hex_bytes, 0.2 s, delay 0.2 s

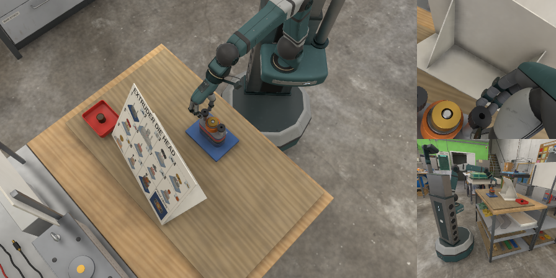R 2 1164 606, 10 97 -20, -89 0 -45, 27, tips 10 26 124, 23 67 126, 5 67 125. Base. Camera 2137, 1 92 39, 100 -1 0

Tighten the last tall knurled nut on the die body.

8427E170A7FD7DB7E900080F7727FA7F287F7FF7FF8C27FB800800800
